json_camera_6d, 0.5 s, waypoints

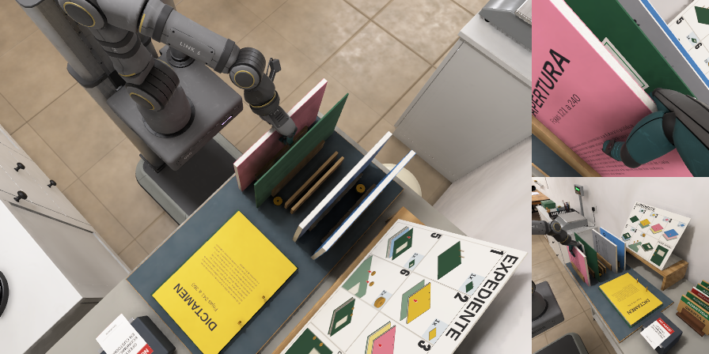R 37 -104 911, -6 24 97, 71 69 -13, 7, tips 13 27 103, 19 47 105, 5 47 105. Base. Camera 1833, 0 -30 -95
{"arm": {"position": [0.037, -0.104, 0.911], "rotation": [0.700, -0.682, 0.212, 0.712, 0.691, -0.126], "gripper": 0.007, "thumb": [0.013, 0.027, 0.103], "index": [0.019, 0.047, 0.105], "middle": [0.005, 0.047, 0.105]}, "base": [0.000, 0.000, 0.000]}

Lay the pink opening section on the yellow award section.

{"arm": {"position": [0.038, -0.121, 0.855], "rotation": [0.695, -0.687, 0.212, 0.717, 0.684, -0.132], "gripper": 0.000, "thumb": [0.014, 0.041, 0.099], "index": [0.017, 0.036, 0.101], "middle": [0.004, 0.038, 0.100]}, "base": [0.000, 0.000, 0.000]}
